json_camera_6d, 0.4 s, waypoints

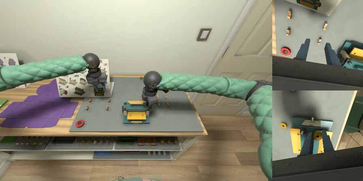R 79 95 656, 0 70 71, 32 67 -67, 22. L -240 -9 709, 0 71 71, 100 -6 5, 39. Base. Camera 666, 0 -71 -71
{"right": {"position": [0.079, 0.095, 0.656], "rotation": [0.946, -0.229, 0.229, 0.324, 0.672, -0.666], "gripper": 0.022}, "left": {"position": [-0.240, -0.009, 0.709], "rotation": [-0.081, -0.703, 0.707, 0.997, -0.060, 0.055], "gripper": 0.039}, "base": [0.000, 0.000, 0.000]}

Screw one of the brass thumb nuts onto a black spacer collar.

{"right": {"position": [0.079, 0.099, 0.657], "rotation": [0.612, -0.556, 0.563, 0.791, 0.431, -0.434], "gripper": 0.037}, "left": {"position": [-0.240, -0.008, 0.709], "rotation": [-0.081, -0.702, 0.707, 0.997, -0.061, 0.054], "gripper": 0.039}, "base": [0.000, 0.000, 0.000]}
